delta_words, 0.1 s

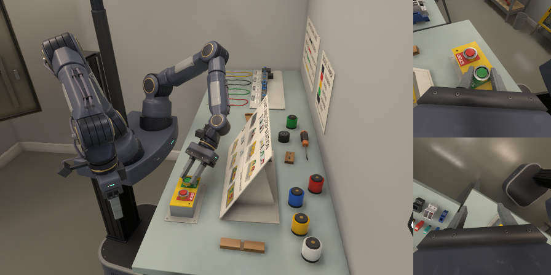R -266 568 609, 0 100 0, -46 0 89, 67. L -94 690 862, -53 60 -60, -75 0 66, 36. Base. Camera 769, -2 52 85, 100 4 0

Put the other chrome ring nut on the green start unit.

L right 0 open 11 B500500500
